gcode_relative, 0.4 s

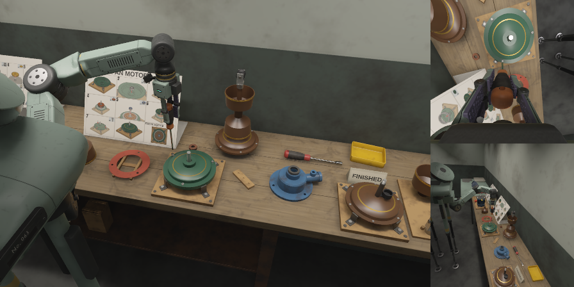R 664 -172 255, 0 0 -100, -97 24 0, 30. Base. Camera -224 -529 934, 74 16 -65, 22 -98 1

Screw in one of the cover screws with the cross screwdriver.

G91 G1 X-0.5 Y-1.0 Z-7.7 A0.0 B0.0 C0.0 S21.4
